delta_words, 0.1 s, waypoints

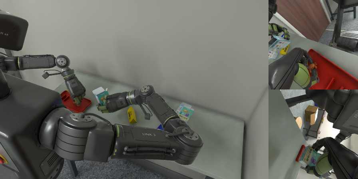R -122 684 699, -58 48 66, -75 0 -66, 51, tips 15 13 125, 24 79 126, 6 79 125, -10 43 56, -22 42 51. L -292 763 781, 0 100 2, -61 -2 79, 8, tips 18 -30 106, 18 -63 107, 6 -44 65, -10 -41 58, -21 -41 52. Base. Camera 773, 1 65 76, 100 -1 0

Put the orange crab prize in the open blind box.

R right 1 near 1 close 14t500519497i499491499m499492499r500500500l500500500 L up 9 tipaway 0 close 8t501497499i500503499m500500500r500501501l500500500 B499500500
